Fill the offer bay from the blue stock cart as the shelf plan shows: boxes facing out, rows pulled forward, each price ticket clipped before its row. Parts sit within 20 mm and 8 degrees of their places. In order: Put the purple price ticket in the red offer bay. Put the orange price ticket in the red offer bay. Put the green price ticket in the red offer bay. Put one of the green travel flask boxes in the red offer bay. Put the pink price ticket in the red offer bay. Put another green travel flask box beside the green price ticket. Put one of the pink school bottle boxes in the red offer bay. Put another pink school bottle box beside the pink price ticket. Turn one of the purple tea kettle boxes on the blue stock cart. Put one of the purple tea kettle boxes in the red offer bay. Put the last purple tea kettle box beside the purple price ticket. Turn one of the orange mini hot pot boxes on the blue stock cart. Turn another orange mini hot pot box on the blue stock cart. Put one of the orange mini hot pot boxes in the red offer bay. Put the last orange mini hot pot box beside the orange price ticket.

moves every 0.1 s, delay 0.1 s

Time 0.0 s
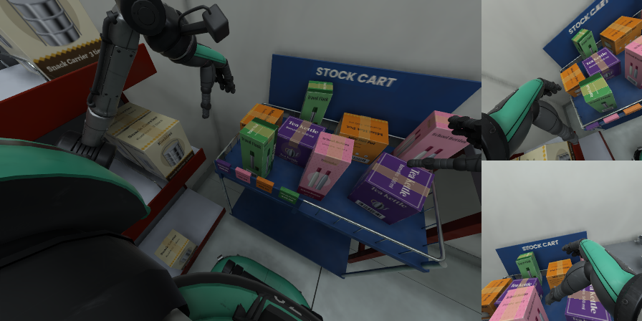C552 R591563302466552579574464556096t515488623i521606624m504606625r487607622l472604602e580596181 L483555340500600500454500411096t515512623i521394624m504394625r488393622l472396602e411564304 E528545

hold
B497498501
B489493502
B477486504
B467479506
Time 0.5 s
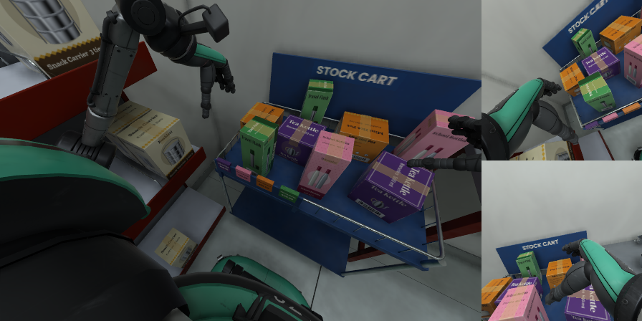C553 R591563302466552578574464556096t515488623i521606624m504606625r487607622l472604602e580596181 L483555339500600500454500411096t515512623i521394624m504394625r488393622l472396602e411564304 E528545

B459474507
B454471508
B452470508
B454471509
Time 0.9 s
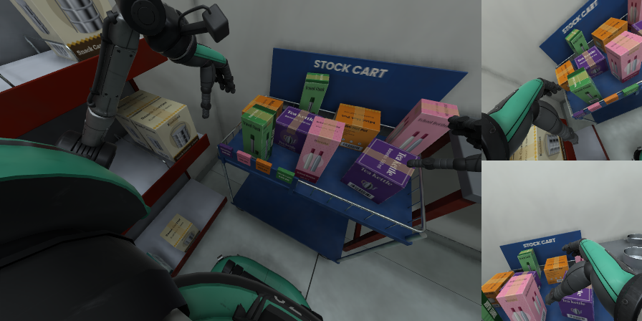C552 R591563302466552579574464556096t515488623i521606624m504606625r487607622l472604602e580596184 L483555340500600500454500411096t515512623i521394624m504394625r488393622l472396602e411564308 E528545

B459475507
R500500501 B468480506
B478486504
hold
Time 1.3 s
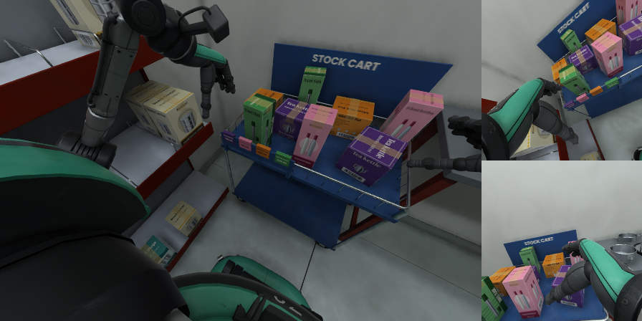C552 R592563302467552579574463556096t515488623i521606624m504606625r487607622l472604602e580596183 L484554340500600501454501411096t515512623i521394624m504394625r488393622l472396602e411564307 E528545

hold
hold
hold
hold
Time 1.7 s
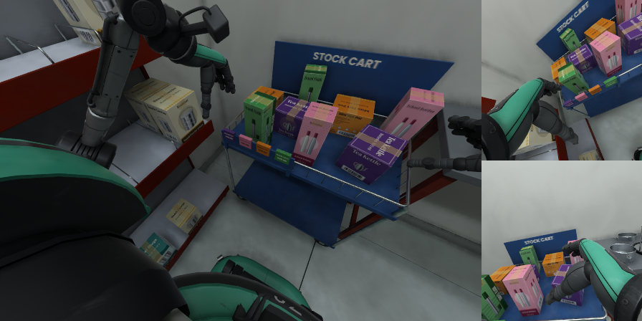C553 R591563302466552578574464556096t515488623i521606624m504606625r487607622l472604602e580596180 L483555340500600500454500411096t515512623i521394624m504394625r488393622l472396602e411564303 E528545

hold
hold
hold
R500499501 L500500501
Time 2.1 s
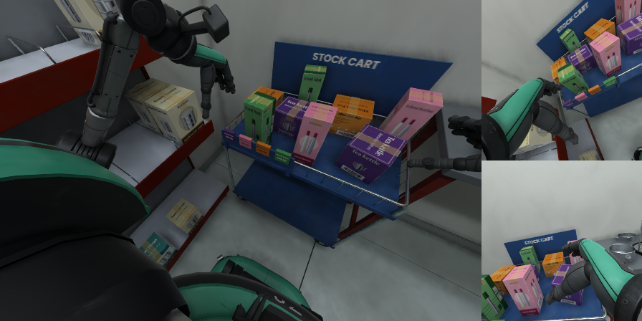C552 R591563302466552579574464556096t515488623i521606624m504606625r487607622l472604602e580596181 L483555340500600500454500411096t515512623i521394624m504394625r488393622l472396602e411564304 E528545

R500495499e498497501 L500495499e498494499
R500487499e495492502 L500487498e497485498
R499479499501500500500e493484503 L499479499501500500500e495476495
R499474499e494480504 L499473499e496471496
